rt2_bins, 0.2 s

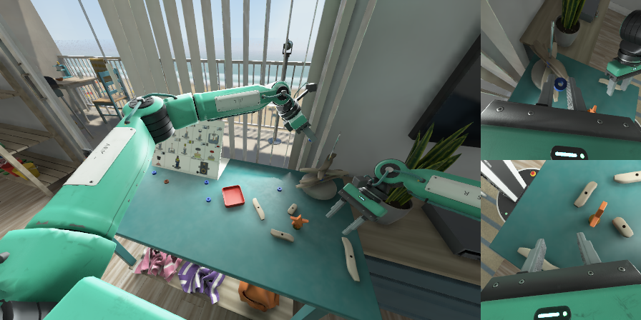R 529 -189 123, -38 45 -81, 76 65 1, 52. L 737 -71 308, 17 -69 -70, -97 -25 1, 21. Base. Head 17 36. Camera 166 24 599, 76 24 -61, 29 -96 -1

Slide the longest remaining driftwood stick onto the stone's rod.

0 126 118 120 126 126 158 134 144 99 141 129 128 140 255 128 128 128 128 128
